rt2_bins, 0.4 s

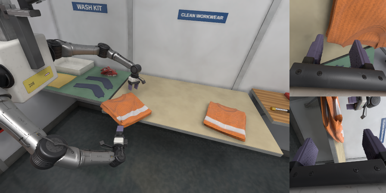R 537 -52 843, -10 100 0, 0 0 100, 94. L 547 403 912, -12 -13 -98, -68 -71 18, 55. Base. Camera 703 -648 1555, -4 82 -57, 100 8 5

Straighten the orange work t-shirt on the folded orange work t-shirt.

0 128 128 128 128 128 128 0 123 132 140 135 123 128 105 128 128 128
